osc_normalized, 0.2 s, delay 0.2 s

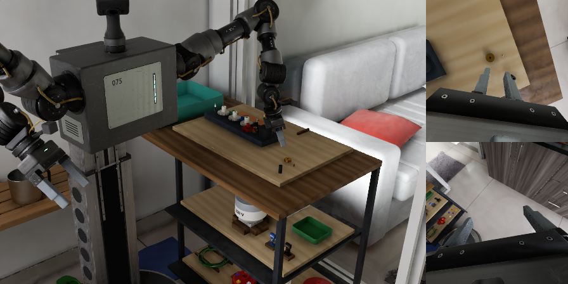R 408 -393 367, 62 34 -71, 60 -78 15, 110. L 298 562 124, 20 23 -95, 74 -67 0, 30. Base. Camera 1281 -852 943, -62 65 -44, 72 69 0

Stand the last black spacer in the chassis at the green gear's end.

[0.000, 0.000, 0.000, 0.000, 0.000, 0.000, -1.00, 0.061, -0.088, -0.096, 0.004, -0.003, -0.143, 0.45, 0.000, 0.000, 0.000]
